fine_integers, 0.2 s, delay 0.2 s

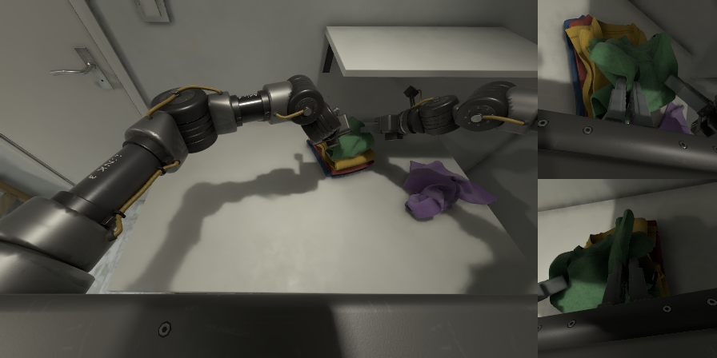R 643 -331 136, 58 41 -70, 33 -91 -26, 6. L 609 -218 140, 56 -47 -68, -5 -84 54, 6. Base. Head 0 54. Camera 123 0 574, 58 0 -81, 0 -100 0
64255,-33116,13571,-25785,-3131,-9613,638,60889,-21751,14049,24595,1654,7688,650,0,0,0,-3,9507

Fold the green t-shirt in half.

64084,-33108,13958,-26396,-2306,-9542,586,60874,-21662,14384,24221,1738,6501,772,-1,1,0,-9,9493
